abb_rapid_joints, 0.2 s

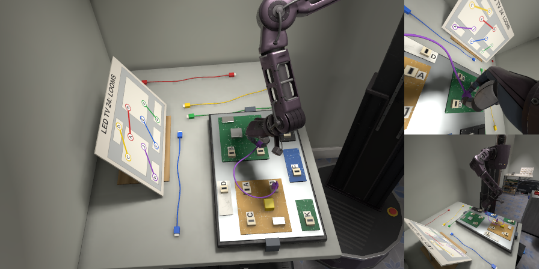R joints 74 46 -126 89 61 -77 139, 398 -335 163, -24 5 -97, 11 -99 -7, 6, tips 16 25 104, 13 49 106, 5 38 53, -9 36 47, -18 35 43. Torso joints 926. Base. Camera 1019 -71 1040, -50 -38 -78, -55 83 -6
MoveAbsJ [74.5,46.2,-125.6,88.8,61.3,-76.7,138.7], vmax, fine, tool0;
g_MoveTo 6.4;
Set_thumb [15.5,24.6,104.2];
Set_index [13.1,49.4,105.6];
Set_middle [5.1,37.8,52.8];
Set_ring [-8.9,35.6,47.3];
Set_little [-18.2,34.6,43.3];
Set_torso [926.2];
Set_base [0.0,0.0,0.0];

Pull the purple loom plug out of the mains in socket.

MoveAbsJ [76.1,48.6,-123.8,96.6,54.2,-74.2,145.2], vmax, fine, tool0;
g_MoveTo 0.0;
Set_thumb [15.6,41.6,98.2];
Set_index [16.2,32.4,98.6];
Set_middle [5.0,37.8,52.7];
Set_ring [-9.1,35.8,47.0];
Set_little [-17.5,33.8,44.1];
Set_base [0.1,0.2,0.0];
